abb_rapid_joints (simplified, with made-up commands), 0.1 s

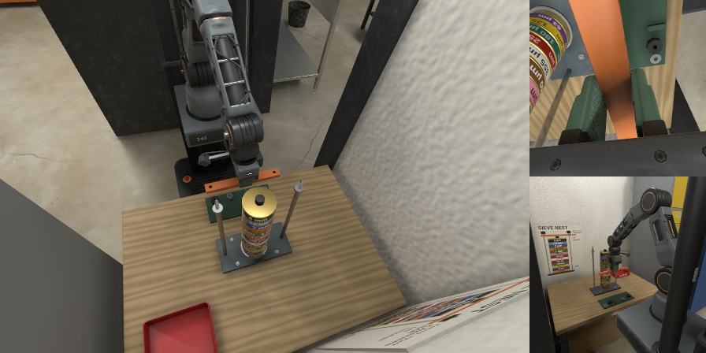R joints -4 18 113 0 49 95, 469 30 217, 0 0 -100, -100 1 0, 26. Torso joints 486. Base. Camera 852 -89 807, -52 25 -82, 33 94 8
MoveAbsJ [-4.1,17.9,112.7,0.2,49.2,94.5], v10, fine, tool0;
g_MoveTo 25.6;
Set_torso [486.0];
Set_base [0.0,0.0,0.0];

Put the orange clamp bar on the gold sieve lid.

MoveAbsJ [-3.8,16.0,105.4,0.2,58.5,94.3], v300, fine, tool0;
g_MoveTo 0.0;
